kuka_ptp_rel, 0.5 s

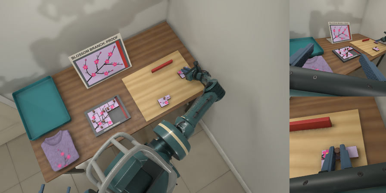R joints 71 86 -138 61 55 36 -133, 348 -698 40, 79 -4 -62, -5 -100 0, 12. L joints -32 14 61 131 -59 84 -67, 261 326 287, 67 -74 -8, -74 -66 -11, 110. Torso joints 414. Base. Camera 37 -42 1349, 25 -23 -94, -67 -74 0

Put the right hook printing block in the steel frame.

R: PTP_REL {A1 4.40, A2 12.91, A3 15.06, A4 13.47, A5 -31.92, A6 -12.72, A7 18.94}
R: GRIP(0.0)
